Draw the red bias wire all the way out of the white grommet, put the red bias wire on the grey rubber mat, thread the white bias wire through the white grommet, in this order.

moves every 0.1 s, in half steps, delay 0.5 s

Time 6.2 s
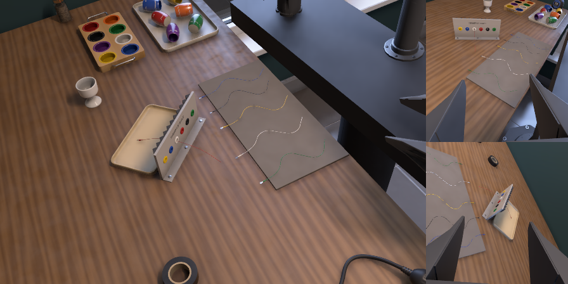C548 R508636482472535411420440502075 L559637378422536551546479586075

hold
L496500498498502501500
L490500495495504503500
L478502495490510506500
L467502497481518512500
L452504499471528518500
L440508502461536525500
L429512507450544529500
L422518511441552535500
L416522513436556538500
L415526511434558537500
L416532513429560538500
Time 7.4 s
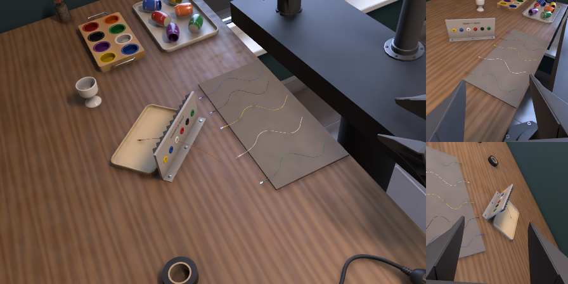C548 R508636482472535411420440502075 L554638380428537559559489580075

L417536514429562538500
L418540516429562538500
L420542520431564536500
L424544522431564534500
L426546525433566533500
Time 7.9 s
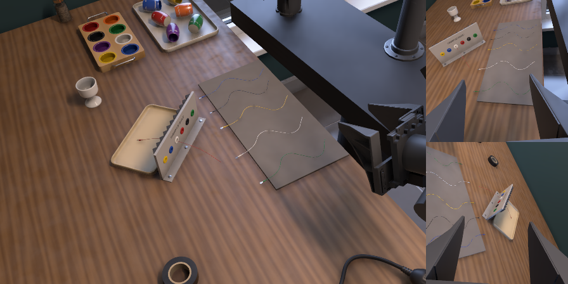C548 R508636482472535411420440502075 L540640385443545568582525552075

L429548523432566531500
L432552524432566531500
L436554522433566528500
L436556519433566528500
L434558515433566528500
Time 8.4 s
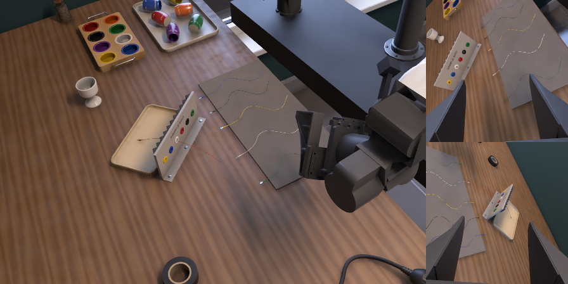C548 R508636482472535411420440502075 L526644390456558568585552509075

L435560513431568529495
L432558512429568530500
L424556510429568533491
L417556510430568535500
L413556508428568536488
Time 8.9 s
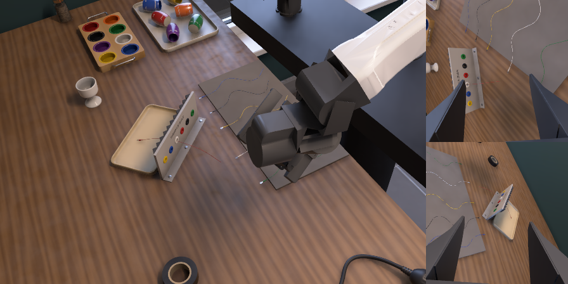C548 R508636482472535411420440502075 L511651397468576557562562452075

L414560509429566533500
L415562508429566533490
L415562508431564534500
L419558506433562533493
L425552505439556531500
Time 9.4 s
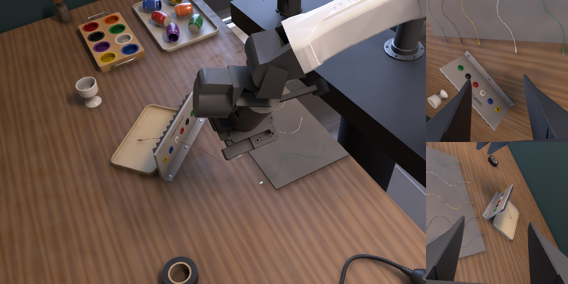C548 R508636482472535411420440502075 L496658402469587538523546414049

L433544502446550527500
L442534498456540523500
L450524496467530519500
L461516494476520515500
L470510493484512512497
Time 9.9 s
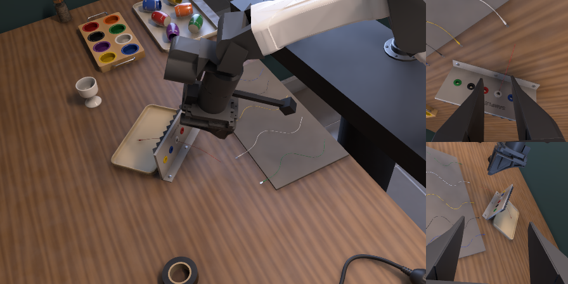C548 R508636482472535411420440502075 L484668407464591518483513402032

L476508496491508508497
L483508499494504506497
hold
hold
hold
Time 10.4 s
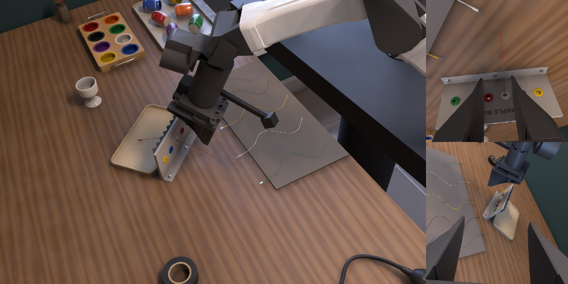C548 R508636482472535411420440502075 L478672408458590509466493406032

hold
L487510506
L481512507499498503497
L473518510500498504500
L467528511500496504497
L463540512500496504500
L458550512500496504500
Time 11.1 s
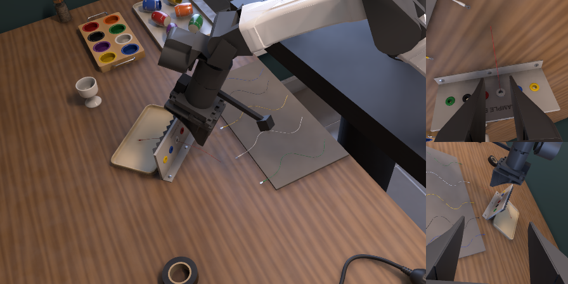C548 R508636482472535411420440502075 L477671407456589507465491407029

L461552513500496504500
L466550514502496503497
L471538514
L475526513
L479516511502498506500
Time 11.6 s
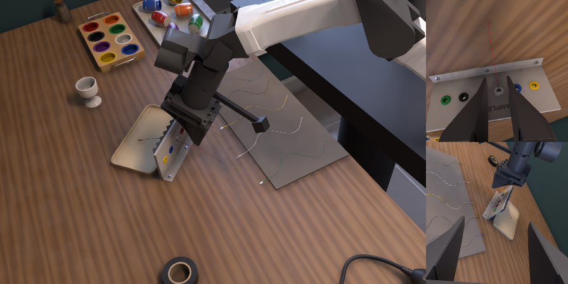C548 R508636482472535411420440502075 L473673408454589507466490406023

hold
hold
L491512508499500503480
hold
hold
